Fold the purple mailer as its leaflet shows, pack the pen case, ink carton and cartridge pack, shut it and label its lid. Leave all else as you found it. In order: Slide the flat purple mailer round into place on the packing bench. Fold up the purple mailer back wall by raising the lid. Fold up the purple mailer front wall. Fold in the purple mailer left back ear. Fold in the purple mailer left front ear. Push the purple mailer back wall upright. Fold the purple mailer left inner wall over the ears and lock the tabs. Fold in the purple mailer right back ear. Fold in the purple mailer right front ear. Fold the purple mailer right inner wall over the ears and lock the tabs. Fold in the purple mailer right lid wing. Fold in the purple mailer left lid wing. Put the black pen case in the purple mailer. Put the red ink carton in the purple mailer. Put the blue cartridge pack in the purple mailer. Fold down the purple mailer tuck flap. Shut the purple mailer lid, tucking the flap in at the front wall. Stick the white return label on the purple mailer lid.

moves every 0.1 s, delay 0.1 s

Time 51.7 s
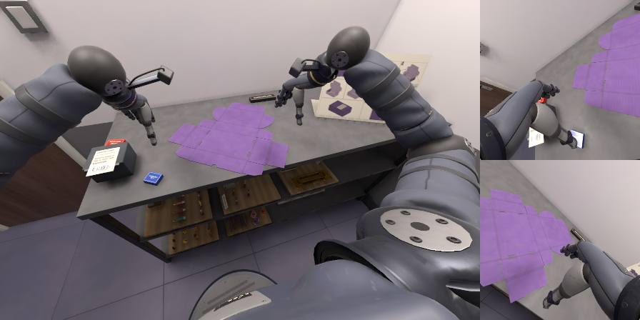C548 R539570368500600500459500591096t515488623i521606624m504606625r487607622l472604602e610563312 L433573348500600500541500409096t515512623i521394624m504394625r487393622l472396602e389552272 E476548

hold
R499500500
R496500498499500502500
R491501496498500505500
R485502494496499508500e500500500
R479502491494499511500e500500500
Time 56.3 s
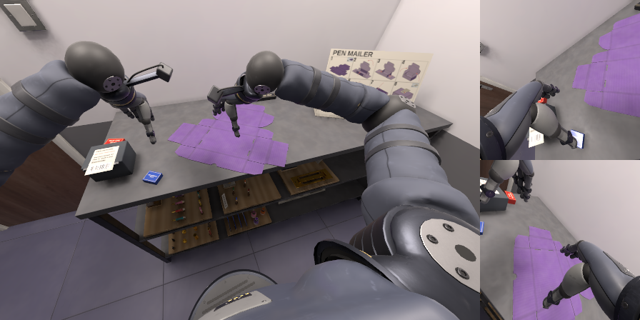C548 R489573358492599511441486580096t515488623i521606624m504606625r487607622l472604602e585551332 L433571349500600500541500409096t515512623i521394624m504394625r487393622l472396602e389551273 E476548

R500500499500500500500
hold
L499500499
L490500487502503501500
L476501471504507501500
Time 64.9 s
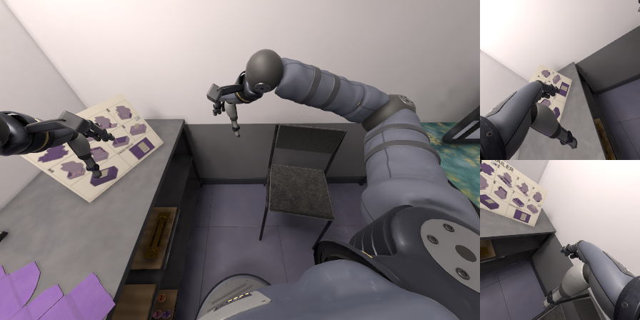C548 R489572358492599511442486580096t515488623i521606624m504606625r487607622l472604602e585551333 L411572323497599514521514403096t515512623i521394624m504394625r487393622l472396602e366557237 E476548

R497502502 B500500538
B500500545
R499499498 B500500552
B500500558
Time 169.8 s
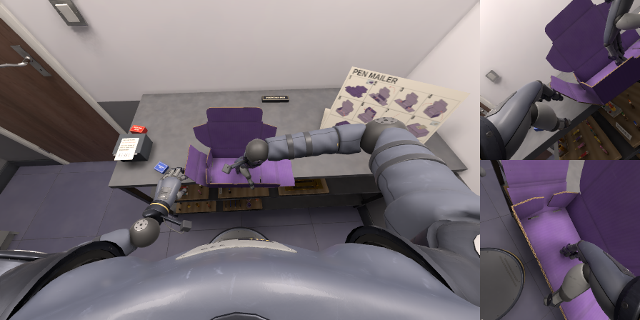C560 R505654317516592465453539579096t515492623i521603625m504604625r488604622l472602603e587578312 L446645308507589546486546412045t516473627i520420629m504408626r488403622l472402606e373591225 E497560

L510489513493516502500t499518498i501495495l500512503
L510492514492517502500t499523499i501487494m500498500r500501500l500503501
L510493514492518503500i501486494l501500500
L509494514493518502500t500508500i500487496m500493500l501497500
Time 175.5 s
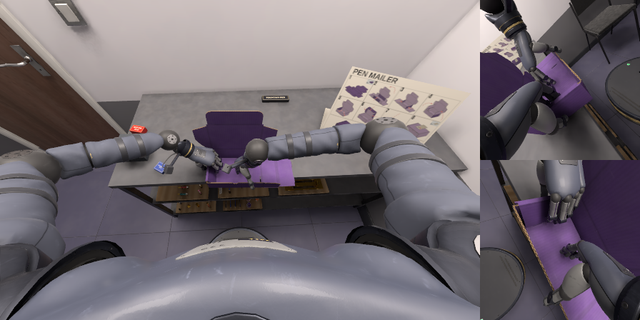C560 R504654317516592464452539579096t515491624i521603625m504603625r488604622l472602603e587578312 L467657328509600500401509510024t514469623i521431625m504429624r488432622l473430609e385577289 E497560

L497499501500500498500t502489497i500509498m500504499r500503500l500503500
L497499501500500498500t502488496i500511497m500504499r500503500l500503500
Rt500503500 L497499501499500498500t501488496i500513496m500504499r500503500l500503500
Rm500507501 L497498501499500498500t501487496i499515496m500505499r500504499
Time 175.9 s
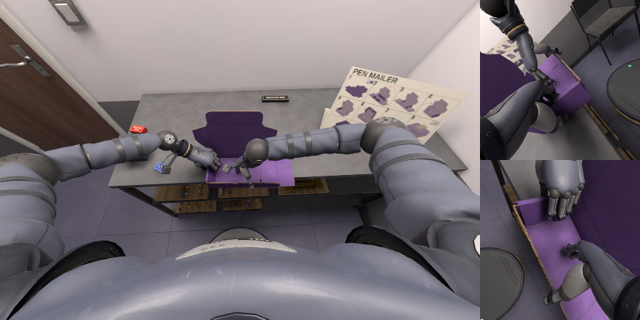C560 R504654317516592464452539579096t516492624i521603625m504604625r488604622l472602603e587578312 L467657328512599500401512510018t515466623i521432625m504433624r488434622l473433610e384578287 E497560

L497497501t502486496r500505498
Rt499502500 Lt502485495i500516496m500505499l500501500
L498497501t502484494i500516495m500506498l500502500
Lt502482493i500516494m500506498
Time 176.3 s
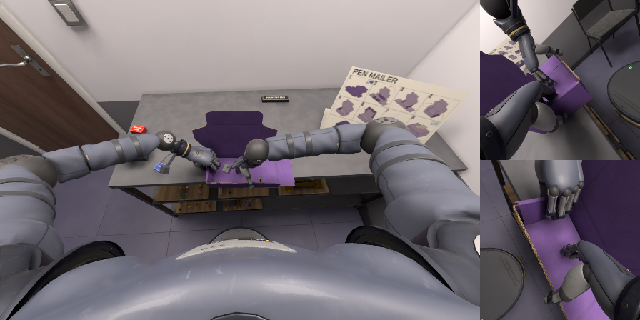C560 R504654317516592465452539579094t516494624i521603625m504603625r488604622l472602603e587578312 L466656328514599499401514510014t515464623i521435625m504435624r487437621l473435610e384578286 E497560

Lt502481493i499516494l500502500
Lt502481493i499516495
Lt502481492i499515495m500504499l500501500
Rm501508500 Lt502480492i499515495m500504499r500501500l500502500
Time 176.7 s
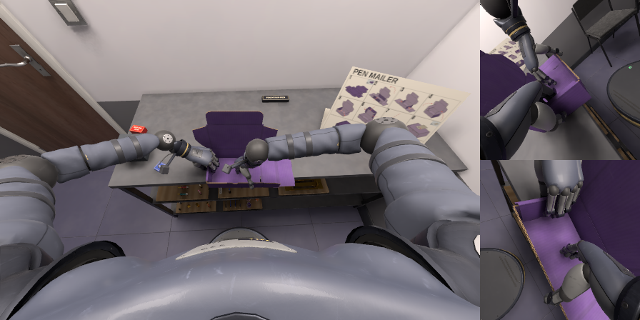C560 R504654317516592465452538579094t516494623i521603625m504603626r488604622l472602603e587578312 L466656328514599499401514510006t515460622i521439624m504439623r488439620l473437609e384578286 E497560

Lt503479491i499515494m500504499
Lt503478490i499516494m500504499r500501500l500502500
Rm501509500 Lt503476489i500517493m500505499r500501500l500502500
Lt503475488i500518493r500501500
Lt503473487i499519492m501506498r500502500l500502500
Lt503472486
Rm501509499 L501501500500500502500
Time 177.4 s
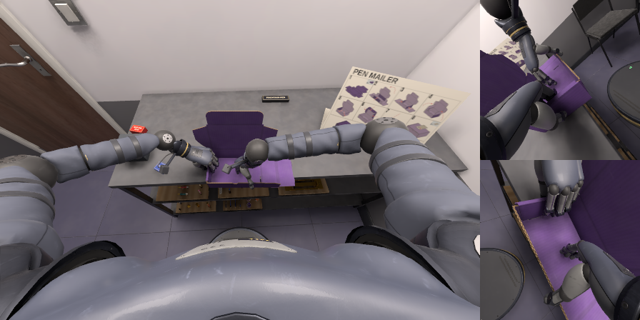C560 R505654317516592465453538579094t516494623i521603625m504603626r488604622l472602603e587578312 L466656328514599499401514510004t515460623i521441625m504441624r488441620l473441609e384578286 E497560

L502504501501500505500t504471485i500520491m500507497r500502499
Rm501509499 L502508501501500507500
Rt499501501m501509500 L502511501500500508500
L502513501500500507500e508496511
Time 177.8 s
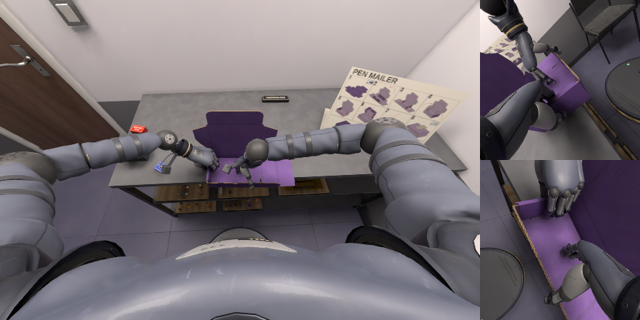C560 R505654317516592465453539579095t516494623i521603625m504604625r488604622l472602603e587578312 L466657329508600500401508510003t514460623i516442624m504442623r487442620l473442609e385577289 E497560

Lt505469484i504516494m500506498
hold
Rm502507500 L500512501
hold
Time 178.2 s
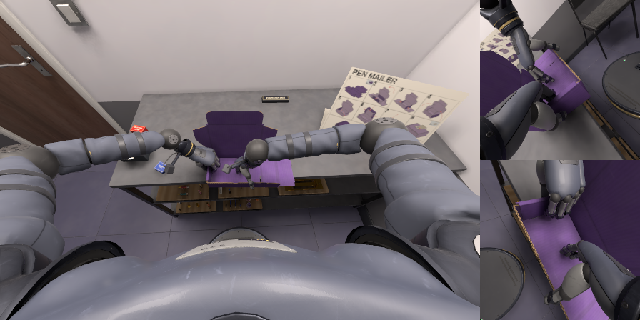C560 R505655318516592465453539579096t515493624i521603625m503604625r488604622l472602603e587578313 L466657329503600501400503510003t516460623i520442624m504442623r487443620l473442609e386575292 E497560

L500512499499501501500
Rm502507500
hold
Lt503472486i499515494m501505498
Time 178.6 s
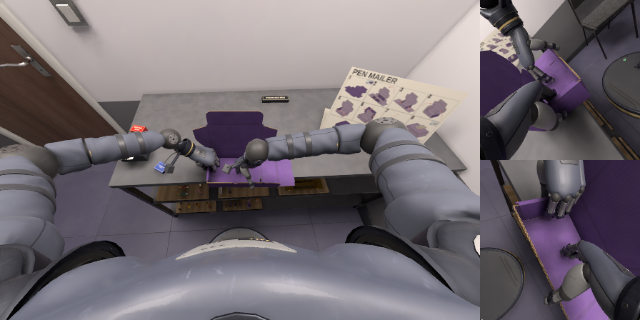C560 R505654317516592465453539579096t515493624i521603625m504604625r488604622l472602603e587578313 L466657329503600501401503510003t516460623i521442624m504442624r487443620l473442609e386575292 E497560

Rm502506500 L501513499499500502500t503474488i500514495
L501514499499500503500t502475488i500513495m500504498r500500501
L501514499499500503500t502476490m500504499
Rm502506501 L501514499499501503500t502477490i499512496m500503499
Rm502506501 Lr500502500
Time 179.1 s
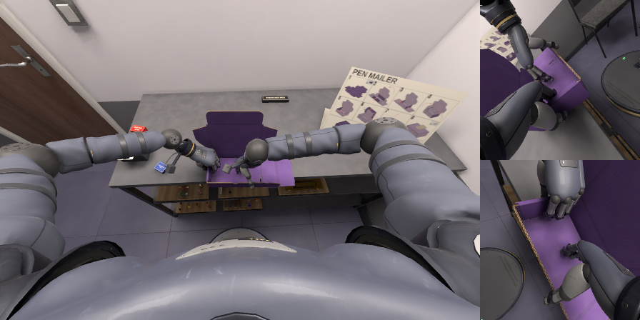C560 R505654317516592465453539579096t515492624i521603625m504604625r488604622l472602603e587578313 L466658329500600501400500510003t517460623i521442624m504442623r487442621l473442609e387574292 E497560

hold
hold
L500510499t501481493i500510497m500502500
Rm502506500 Lt501484494i500508497m500501500
L500511499t500485495i500507498
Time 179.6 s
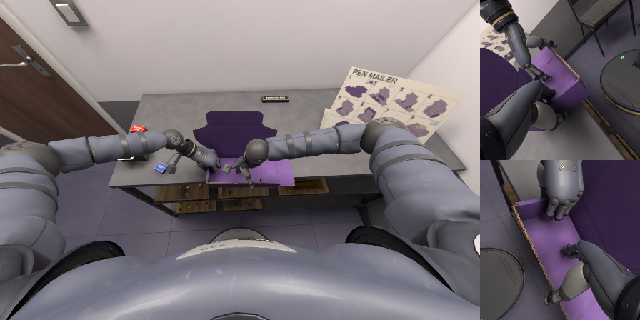C560 R505654317516592465453538579096t515492624i521603625m504604625r488604622l472602603e587578312 L466659329499600501401499510004t517461623i521442625m504442624r487443621l473442609e387575293 E497560

Lt500486495
Lt500487495i499506498
Lt500488496m500501500
hold
Li500505499
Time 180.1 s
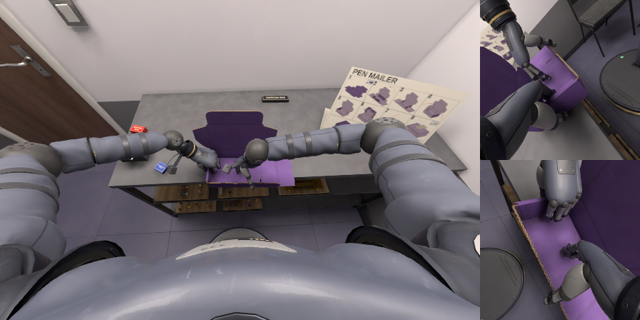C560 R505654317516592465453539579096t515492624i521603625m504604625r488604622l472602603e587578312 L466660329499600501401499510005t516462624i520442625m504442624r487444621l473442609e387575292 E497560

Lt501488496m500500499
Rm501505500 Lr500500501
L500501502500500500500t501489496i500505498
Lr500501500
Rm501505501
hold
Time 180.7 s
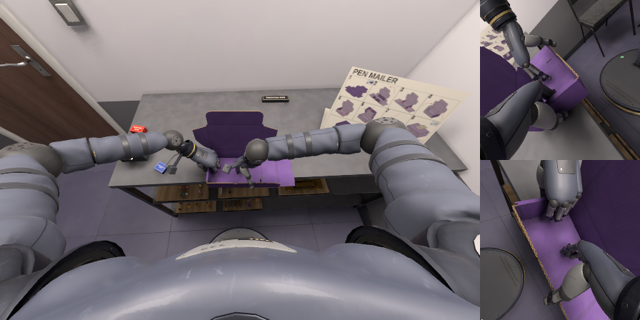C560 R505654317516592465453539579096t515492624i521603625m504603625r488604622l472602603e587578312 L466660329499600501401499510005t517461624i521441625m504441623r487443622l473442609e387575292 E497560

hold
L500501501
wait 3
Rm501506501 Lt501486495i500507498m500501500r501502499
Lt502478490i499512496m500504499r501503499
Lt501482492i499510496m500503499
Lt500494498i500503499m500501500r500501500
Rt499503500 Lt500501500i501499500m500499500r499499500
Rm501506500 Lt500502500i500498500m500497500r499498500l500498500
Lt500502500i500497500m500497500r500497500l500497500
hold
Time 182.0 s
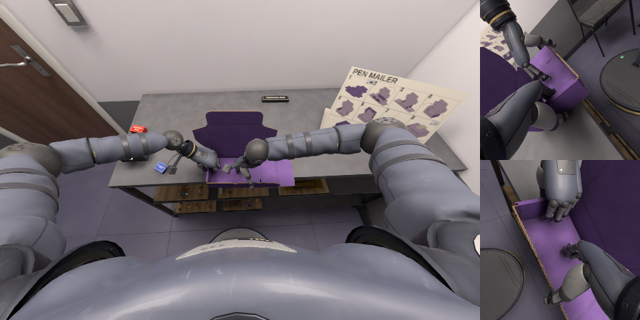C560 R504654317516592465453538579095t516493623i521603625m504603625r488604622l472602603e587578312 L466660329499600501401499510009t517463624i521439625m504440624r487442622l473441609e387575292 E497560

Lt500501500i500499500m500501500
Li500501500m500502500
L500500501
L499499500499500496500t499503500m500500501r500496500l500496500
L498498500498500492500
L498495500498500490500t499503500m500499500
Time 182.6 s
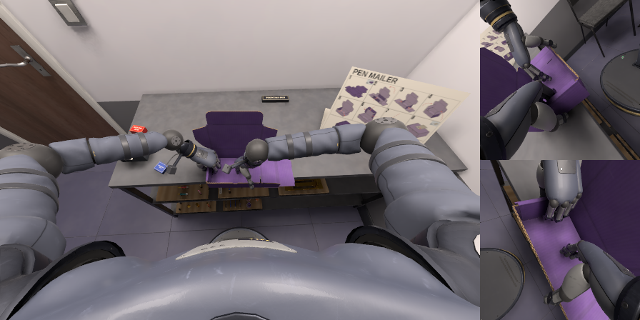C560 R504654317516592465453538579095t516493623i521603625m504603625r488604622l472602603e587578312 L466659329501600501401501510011t516465624i521438625m504440624r487439622l473438610e386576291 E497560

Rm501506500 L498492501499500490500i500499500m500499500
L498491501499500490500m500498500
L498492501499500491500t499501501m500498501
Rt498502500 L499495502
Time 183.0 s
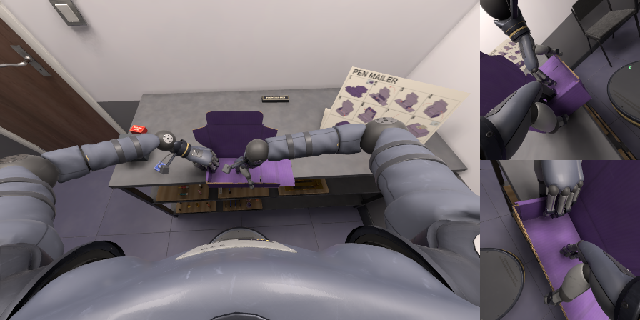C560 R505654317516592465453539579095t516494623i521603625m504603625r488604622l472602603e587578312 L466656328516599499402516510015t516468624i521438625m504439625r487436622l473435610e383579286 E497560

L500499502499500498500
hold
Rt498502501m501506501 Lt500498500i500502500m500502500r500503500l500502500
Lt501494499i500501500
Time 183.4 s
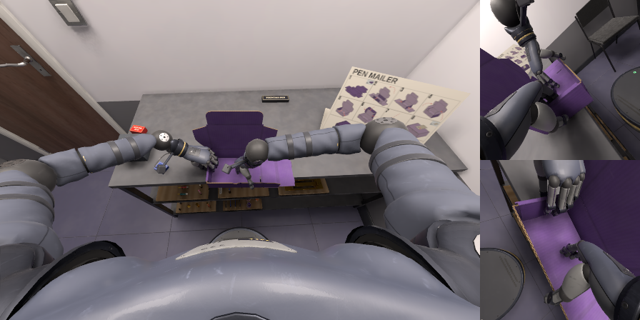C560 R505654317516592465453539579094t515494623i521603625m504603625r488604622l472602603e587578312 L466654328521598498403521510016t515469625i521438625m504437625r487436622l473435610e383580285 E497560

Lt500497500i500502500m500503500r500504500l500504500
Rt499502500 Lt500494498i500502499m500502499
Rm501507500 Lt501486495i500508498m500504498
Lt502483493i500509497m500504498r500504500l499504500
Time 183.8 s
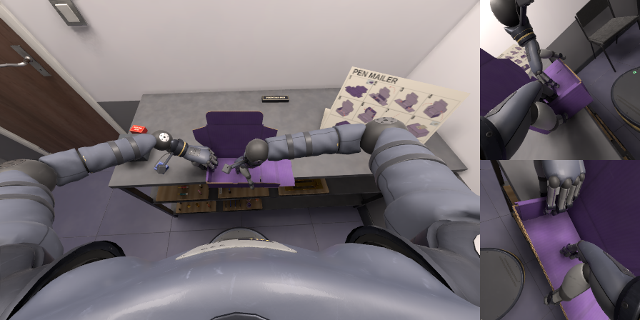C560 R504654317516592465453539579096t515493624i521603625m504603625r488604622l472602603e587578312 L466654328521598498403521510010t515464624i521439625m504440625r487440622l473439610e383580285 E497560

Lt502480492i499511496m500505498
Lt503472486i499516493m501508497
Lt504471485i499517493r501506497
Lt504470485r501507497
Li499517493m500508496r501506498l501502499
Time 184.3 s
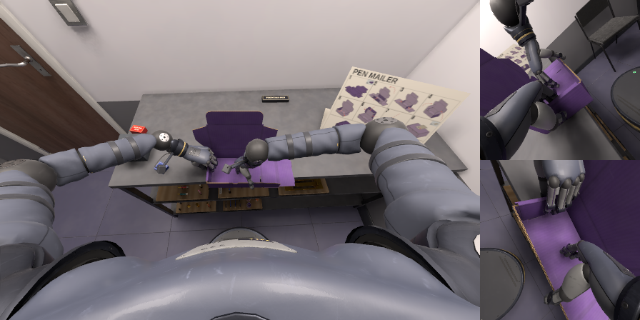C560 R505654317516592465453539579095t515493623i521603625m504603625r488604622l472602603e587578312 L466655328521598498403521510004t516460623i521441624m505442624r488444622l472442610e383580285 E497560

Lr501505498
Ll501502499
L500500501500499500500
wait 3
L501501501
L501504501501500505500
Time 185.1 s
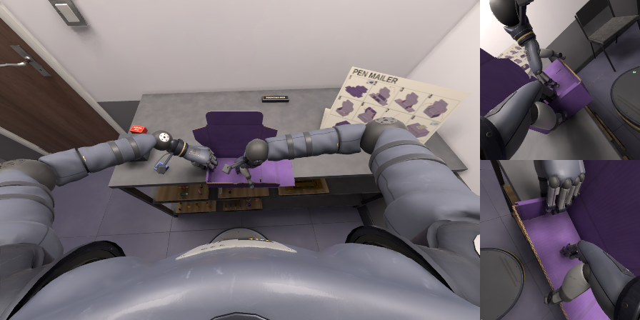C560 R505654317516592465453539579095t515493623i521603625m504603625r488604622l472602603e587578312 L466655328521598498403521510004t516460623i520441624m504442624r488444622l472443609e383580285 E497560

L502507501501500510500
L503511500501499513500
L502514500501499512500e508490515
L501514500500500508500
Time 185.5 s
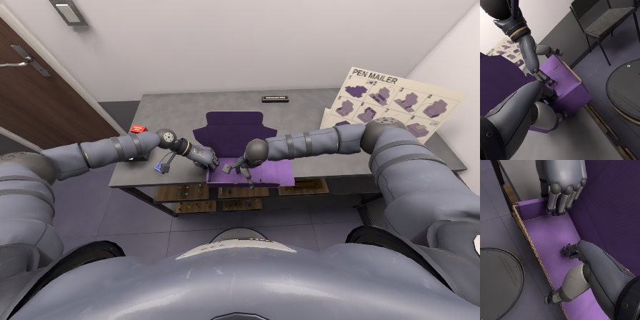C560 R505655317516592465453539579095t515494624i521603625m504604625r488604622l472602603e587578313 L466655329509600500401509510003t516461623i520442624m504443624r488444621l473444609e384576289 E497560

hold
Rt500501500
hold
hold
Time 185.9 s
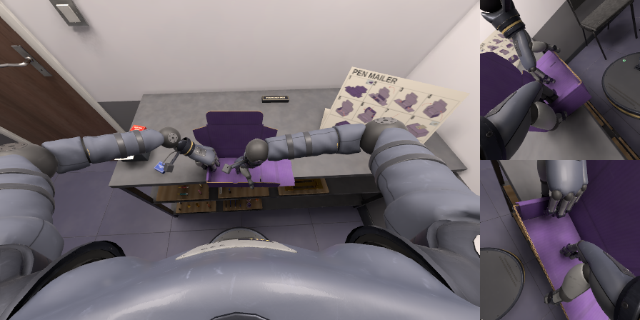C560 R505654318516592465453538579094t515494624i521603625m504604625r488604622l472602603e587578313 L466655329503600501401503510003t516461623i520442624m504443623r488444621l473444609e385574292 E497560

Rt500501501m502505501
hold
Lt501484493i500508497m500503499r500502499
Rt500501500 Lt499500500i500501500m500501500r500501500
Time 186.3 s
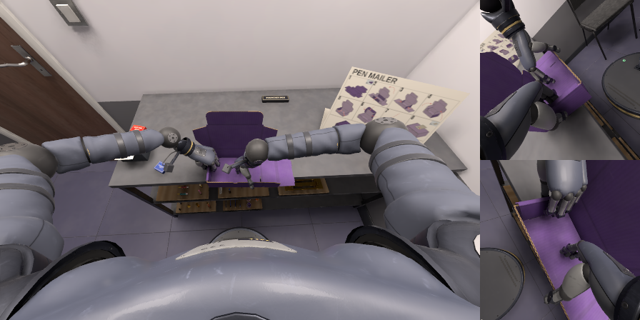C560 R505654318516592465453538579095t515494624i521603625m504604625r488604622l472602603e587578313 L466655329503600501401503510003t516461623i520442624m504443623r488444621l473444609e385574292 E497560

L499512500t500501500i500498500m500499500r500498500l500498500
L499507501t500502500i500497500m500497500r500497500l500497500
L500491499500499501500t500502500i500496500m500496500r500495500l500495500
Rm501507500 L501470495500497501500t500509500i500493500m500492500r500491500l500492500
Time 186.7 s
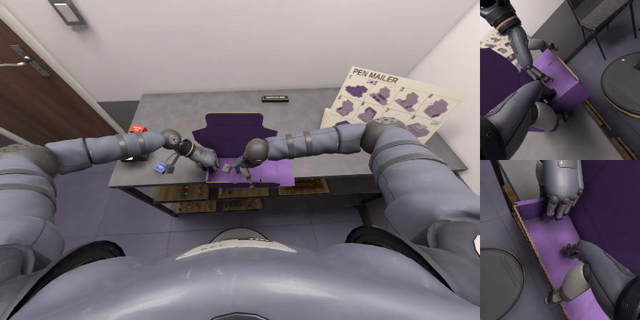C560 R504654317516592465453539579095t515493624i521603625m505602626r488604622l472602603e587578312 L466657328502600500401502510009t516464623i520439624m504441624r488442621l473442609e386575291 E497560

L497460495500497501500t500510501i500493501m500493501r500491500l500491501
L490465497500498501500t499507501i501497501l500492501
L488480500i501499501
L491498501m500499501
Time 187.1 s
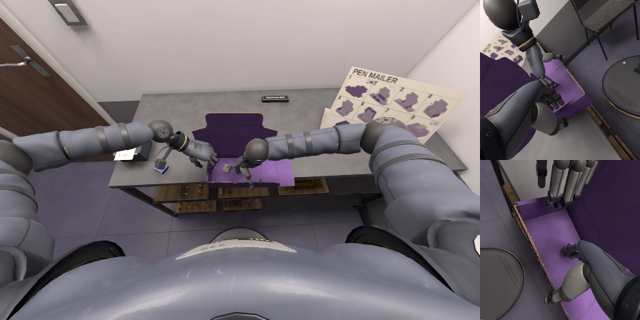C560 R504654317516592465453539579095t515494624i521603625m505603626r488604622l472602603e587578312 L463642326500600501400500506025t515473624i521433625m504433624r488433621l473432609e380567288 E497560

L496509501
Rm501507499 L499513501e502502502
L498513501
Rm500507500 L497513501
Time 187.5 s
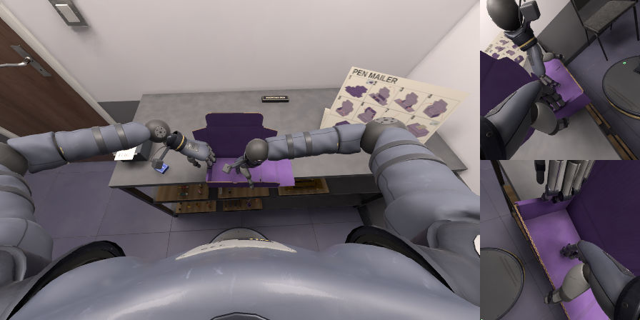C560 R504654318516592465453539579095t515494624i521603625m504604625r488604622l472602603e587578313 L462643327502600501400502507024t515474625i521434625m504435624r488432621l473431610e379566288 E497560

Rt500499500 Li500498501m500497502
Rt500497500 Lm500496502
Rt500497500m500506501 Li500497501m500495503
Rt500498500
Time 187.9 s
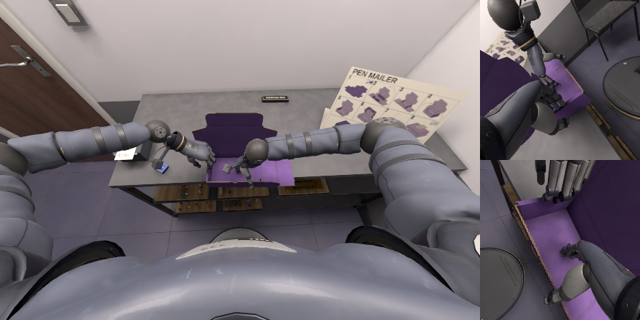C560 R504654317516592465452539579096t515492624i521603625m504604625r488604622l472602603e587578313 L462643327502600501400502507024t515474625i521434625m504435624r488432621l473431610e379566288 E497560

Rm501506501 Li499496501m500495503
R502501500t500498500i500502500m501508501r500502500l500502500 Lm500494503
R502488502m501508500
R501475504498501499500t500498499i500502499m500508499r500502500 Lm500494504
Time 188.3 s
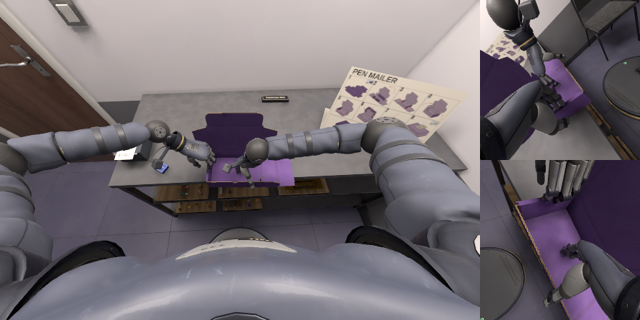C560 R505653317517592464453540579096t515489623i521604625m505608626r487605622l472604602e587578313 L462643327502600501400502507025t515474625i521434625m504434624r488432621l473431610e379566288 E497560

R500464504501501501500m500499500r500501500 Lm500493504
R504462501505501504500t500501500i500500501m499494500r500499500 Li500496502
R512466500509500506500m499493500r500499500e526482492
R525476502510500508500t500505502i500494502m500492500r500495500l501497502e539485481 Lm499493505
